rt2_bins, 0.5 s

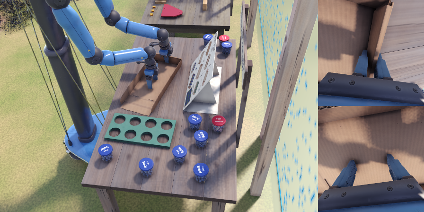R 425 -28 15, 0 0 -100, 29 96 0, 75. L 504 192 25, 8 22 -97, 31 92 23, 20. Base. Camera 683 -1499 1304, -11 70 -71, 99 9 -7

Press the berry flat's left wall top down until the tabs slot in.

0 128 128 128 128 128 128 50 128 127 130 126 130 128 147 128 128 128
